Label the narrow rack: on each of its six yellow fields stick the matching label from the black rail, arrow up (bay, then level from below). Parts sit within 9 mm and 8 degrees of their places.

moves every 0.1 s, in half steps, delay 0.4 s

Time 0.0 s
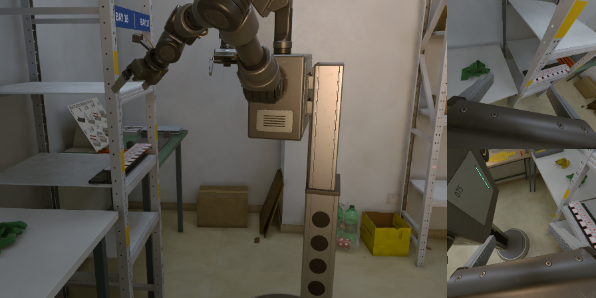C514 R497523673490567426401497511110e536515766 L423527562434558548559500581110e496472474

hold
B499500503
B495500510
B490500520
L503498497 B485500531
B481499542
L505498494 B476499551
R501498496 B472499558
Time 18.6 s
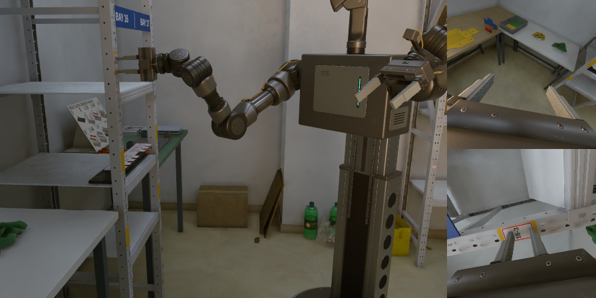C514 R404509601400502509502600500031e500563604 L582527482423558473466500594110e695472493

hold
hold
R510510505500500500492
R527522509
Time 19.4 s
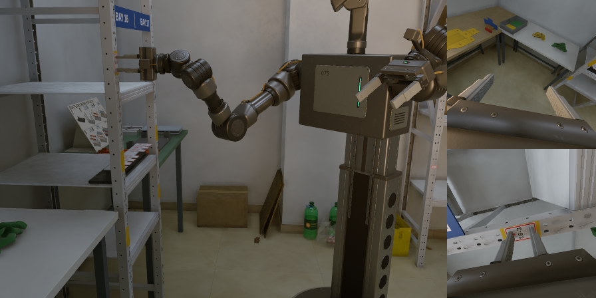C514 R407512602400499508499600500024e502567606 L581527482423558473466500594110e695472493

R503602559
R500604560
R501604559
R503600559
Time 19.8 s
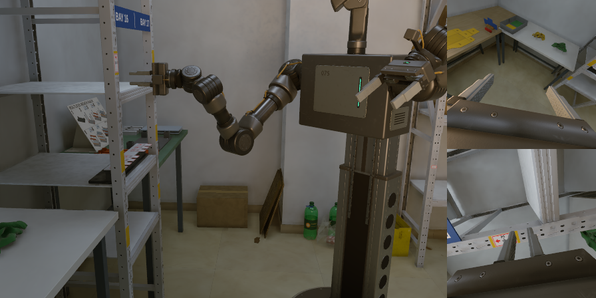C514 R414527611400499508499600500024e509584615 L582527482423558473466500594110e695472493

R505600558
R503602559
R501602558499500498500
R501602558
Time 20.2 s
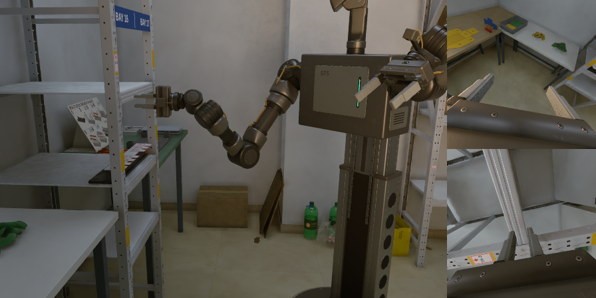C514 R414549623400499508499600500024e517600634 L582527482423558473466500594110e695472493

R503600559
R504600556
R501602559
R499602558
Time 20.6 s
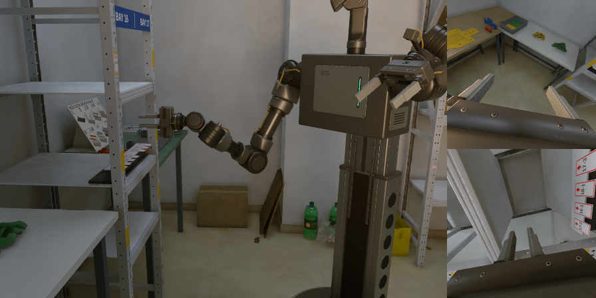C514 R414572636400500508500600500024e528609653 L582527482423558473466500594110e695472493

R491600559
R484594553
R482572543
R487550528
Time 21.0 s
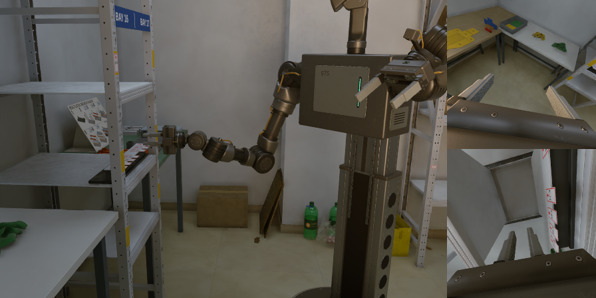C514 R415593648400500508499600500024e537613668 L582527482423558473466500594110e695472493

R492524514
hold
hold
hold
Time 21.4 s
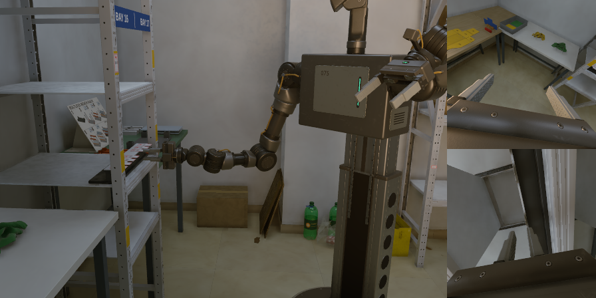C514 R412606656400499508499600500024e539612674 L582527482423558473466500594110e695472493

hold
hold
R477498502
R455498505
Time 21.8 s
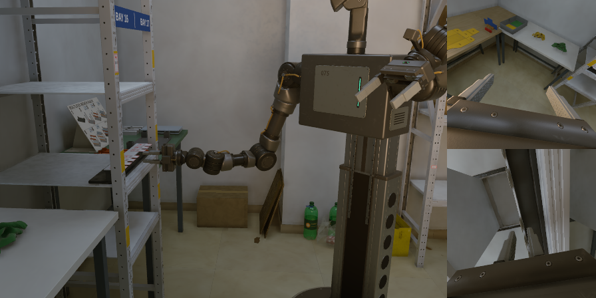C514 R411607656400500508500600500024e538612674 L582527482423558473466500594110e695472493

R451498506
R467502502
R484500502
hold
hold
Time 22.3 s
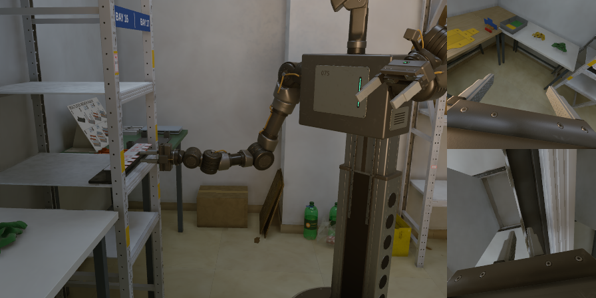C514 R405607657400499508499600500024e532610673 L582527482423558473466500594110e695472493

R500500500499502498476
hold
R499500498500500500500
hold
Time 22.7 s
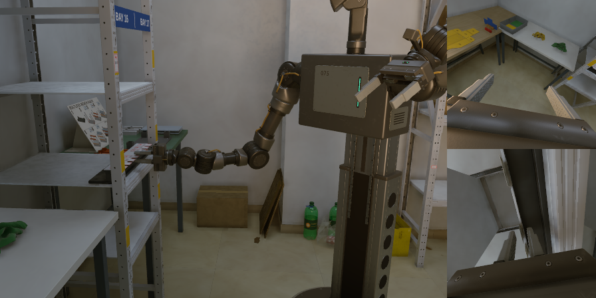C514 R402607657400500508500600500024e531610673 L582527482423558473466500594110e695472493

hold
hold
R500498500
R500490500
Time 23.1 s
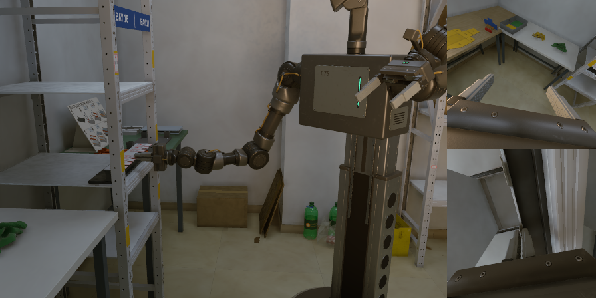C514 R402607657400500509500600500000e530610672 L582527482423558473466500594110e695472493

R502482499
R511476500
R519474499
R515480499
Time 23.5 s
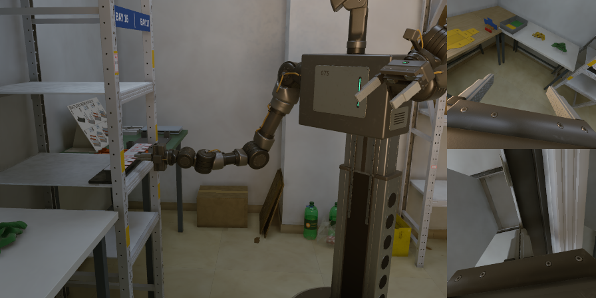C514 R402606657400500509500600500000e530610673 L582527482423558473466500594110e695472493

hold
hold
hold
hold
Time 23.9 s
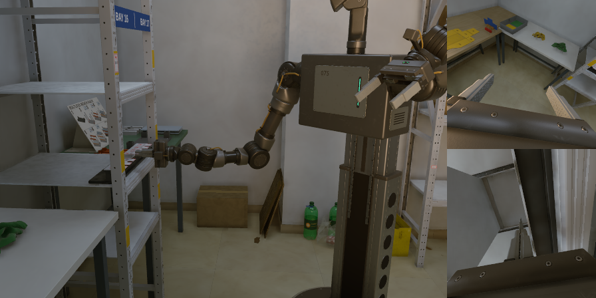C514 R404602657400500509500600500000e532610674 L582527482423558473466500594110e695472493

R516492507501500502500
R533482513501500504500
R559470525501500508500
R577456533500500511500
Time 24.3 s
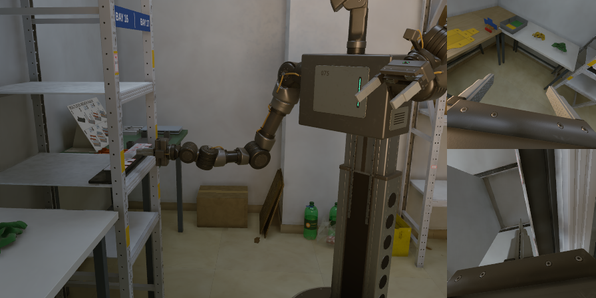C514 R405601657400500509500600500000e532610674 L582527482423558473466500594110e695472493

R584444541501500513500
R576434548501500513500
R556424556502500512500
R534412560502500510500
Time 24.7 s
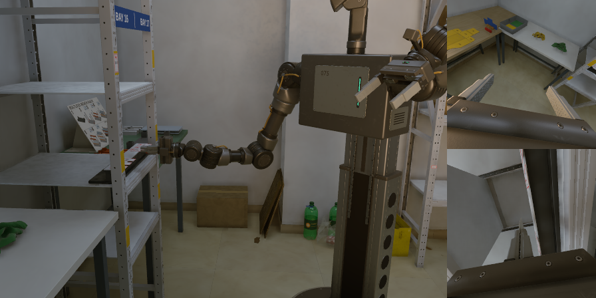C514 R415596661400495509495600500000e541612680 L582527482423558473466500594110e695472493

R514408563502500510500
R505406564499500509500
R504406565501500508500
R504406565501500508500
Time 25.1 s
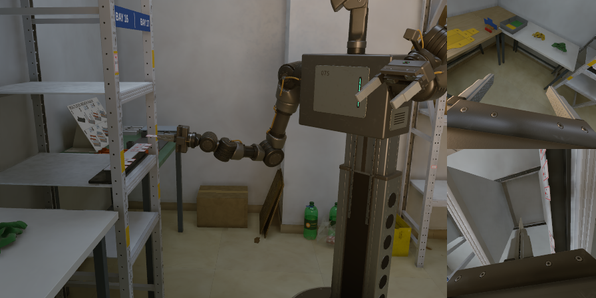C514 R428580672401488508488599501000e550610693 L582527482423558473466500594110e695472493

R504408565501500508500
R504406565501500508500
R504406565501502508500
R504406565499502509500
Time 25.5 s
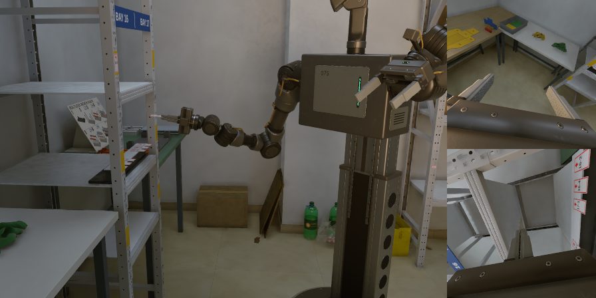C514 R429561686402482508482598502000e547602708 L582527482423558473466500594110e695472493

R504406565499500509500
R504406565501500508500
R505406564501500508500
R505406564501500508500
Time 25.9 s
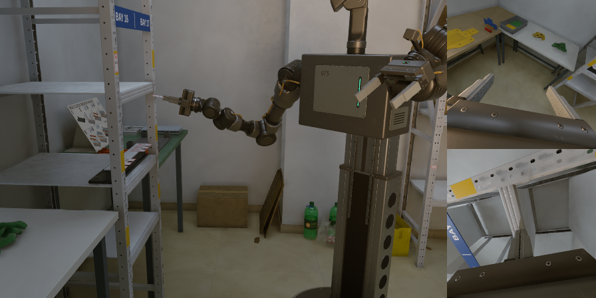C514 R429544697403477509477597502000e545590722 L582527482423558473466500594110e695472493

R504408565501500508500
R501412564501502508500
R490424553
R479446540
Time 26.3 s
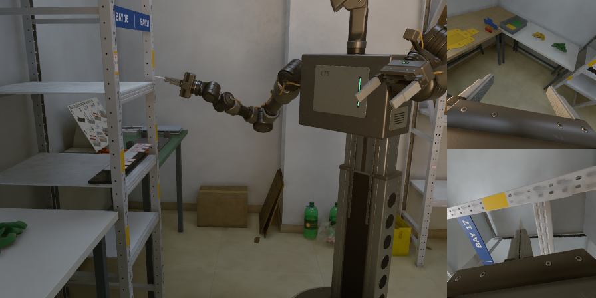C514 R430522712405470508471596502000e545577734 L582527482423558473466500594110e695472493

R469480525499500492500e483458517
R466508511498500484500
R465522503496500474500
R468522501496500467500
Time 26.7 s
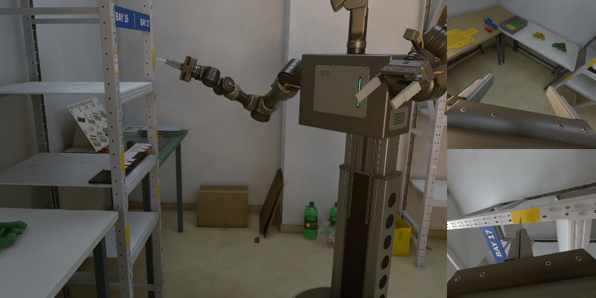C514 R428507723406467508467594503000e542567740 L582527482423558473466500594110e695472493

R471516503497500465500
R473512502499500464500e460442507
R477508502497500471500e456458498
R484504502498500479500e463476493
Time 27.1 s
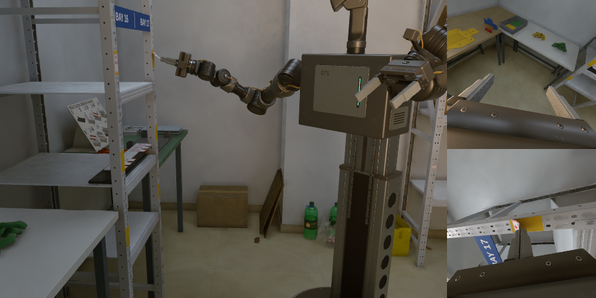C514 R421509725402483508483599501000e538557743 L582527482423558473466500594110e695472493

R490502502
R492500501499500496510
R492500501500500500507
hold
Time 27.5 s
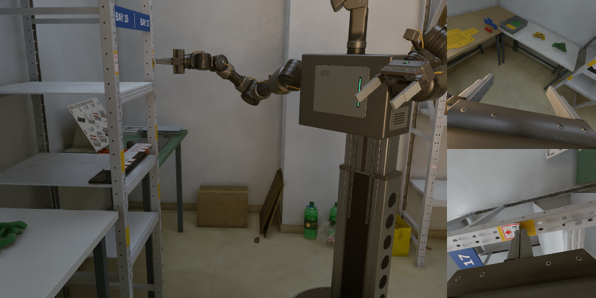C514 R417511725400502508502600500000e530548743 L582527482423558473466500594110e695472493

hold
R494502502
hold
hold
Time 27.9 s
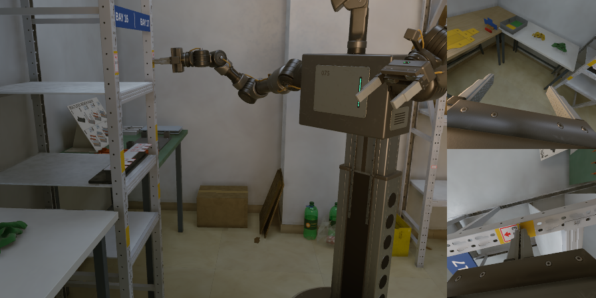C514 R416511725400505508505600500011e529547743 L582527482423558473466500594110e695472493

R497498499
R494498500
R492500501
hold
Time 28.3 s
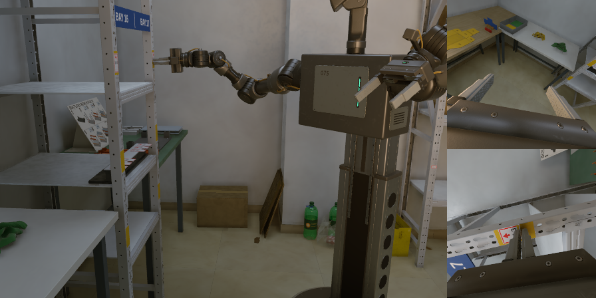C514 R415512725400505508505600500005e529548743 L581527482423558473466500594110e695472493

hold
R494504500500502500507
R494508500500502500513
R494508500500500500500
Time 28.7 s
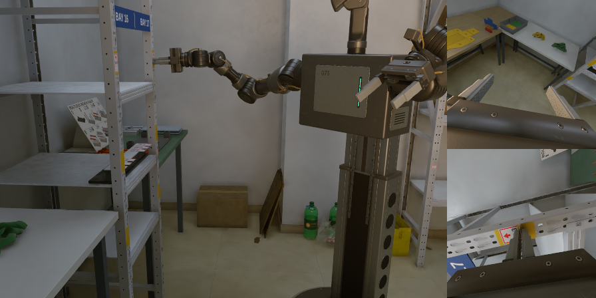C514 R415511725400505508505600500004e529547743 L582527482423558473466500594110e695472493

R494502500500500500508
R494504500500500500500
R494502500498500501508
R494506500
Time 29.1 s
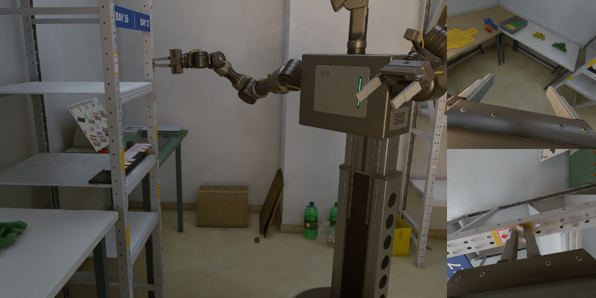C514 R415513725401505509505600500017e529548743 L582527482423558473466500594110e695472493

R492502501
hold
R494502500
R498500501
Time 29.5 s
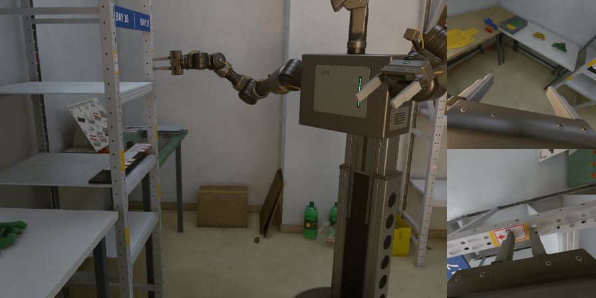C514 R415514725401506509506600499030e530549743 L582527482423558473466500594110e695472493

R503494501500500500500
R503476501501500504500
R501462502502500506500
R496470501500500506500
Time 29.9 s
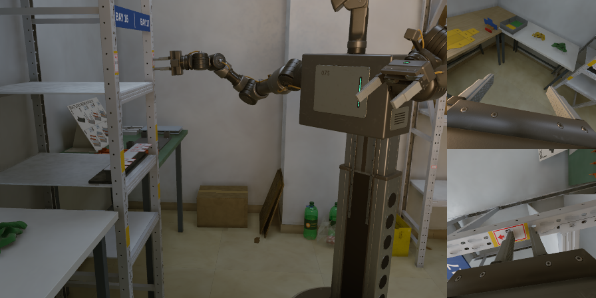C514 R415514725401505509505600499031e530549743 L582527482423558473466500594110e695472493

R492486501500500504500
R491498499500500504500
R492498501500500506500
hold
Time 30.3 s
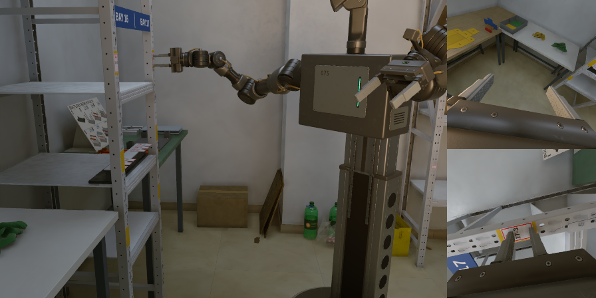C514 R415509726400502509502600500030e528548742 L582527482423558473466500594110e695472493

hold
hold
R508508499501500502493
R524522495
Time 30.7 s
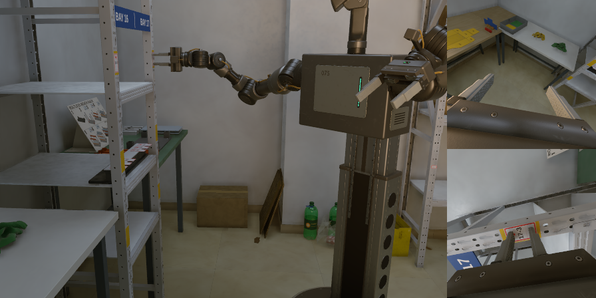C514 R415509726400499509499600500032e529549742 L582527482423558473466500594110e695472493

R541554489e550540507
R547578482500500500500
R533598479
R511608479
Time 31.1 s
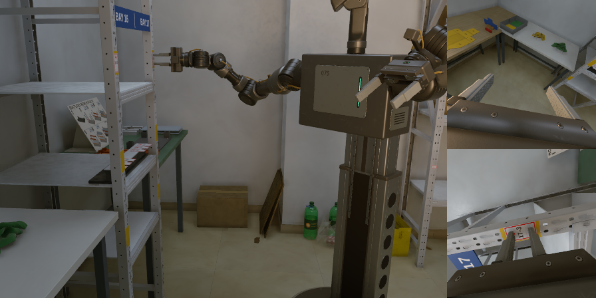C514 R417512725400499509499600500025e531551742 L581527482423558473466500594110e695472493

R496614478
R492616479
R495616481e526566467
R497614482
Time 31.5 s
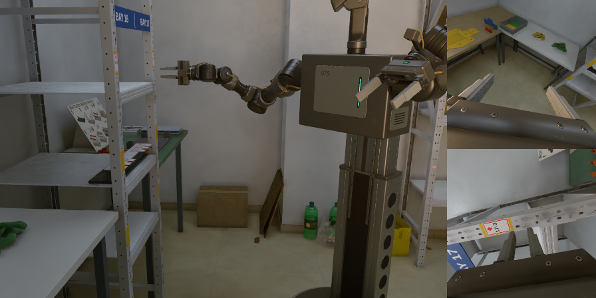C514 R423529721400499509499600500025e542564741 L582527482423558473466500594110e695472493

R498610479499500498500
R496614478
R494612479
R495616481
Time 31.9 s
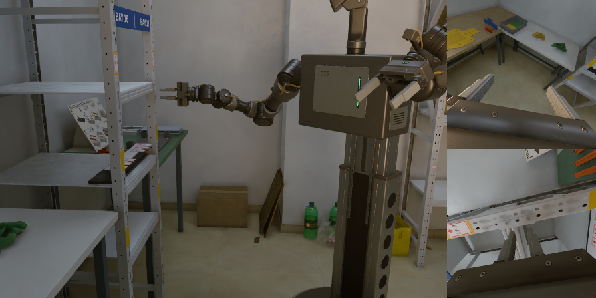C514 R422553717400499509499600500025e547578734 L582527482423558473466500594110e695472493

R495614481
R493612481
R487612482
R478604483
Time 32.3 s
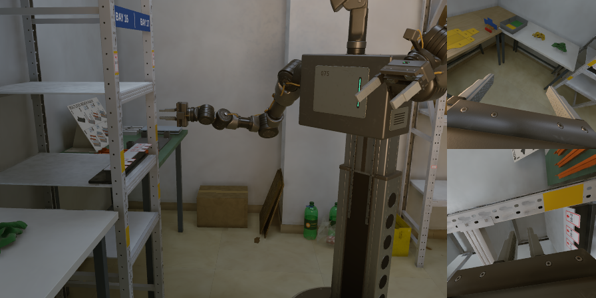C514 R421577713400500509500600500025e550590724 L582527482423558473466500594110e695472493

R478580487
R482552492
R490526497
hold
